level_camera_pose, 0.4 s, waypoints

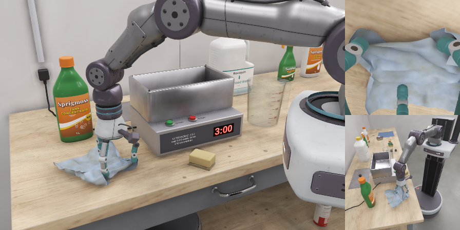R -148 427 690, 1 100 0, -96 1 -27, 81, tips 0 -47 123, 41 24 123, -41 24 123. Camera 461, 0 40 92, 100 1 0
R463607422501600500404501473081t500500500i500500500m500500500

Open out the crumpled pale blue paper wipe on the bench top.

R463612423501600500404501473082i501500500m499500500
